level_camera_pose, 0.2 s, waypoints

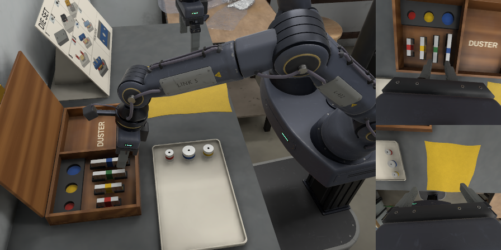R 6 503 814, 0 100 0, -25 0 97, 110. L -159 652 524, -27 96 -4, -12 1 99, 32. Base. Camera 725, 0 72 70, 100 -1 0
R501626453500600500475500597110 L460663381473596496488501599032 B500500500

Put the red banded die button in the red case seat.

L471662385460591494487501599042
